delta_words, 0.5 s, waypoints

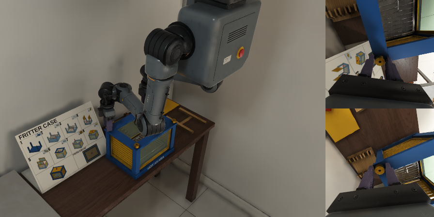R -21 978 1447, 0 100 0, 58 0 -82, 34. L -204 978 1234, 0 100 0, 43 0 -90, 34. Base. Camera 1195, 4 57 82, 100 -7 0

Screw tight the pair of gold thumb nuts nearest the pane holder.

R up 1 away 1 ccw 62 L right 1 down 1 ccw 62 B500500500
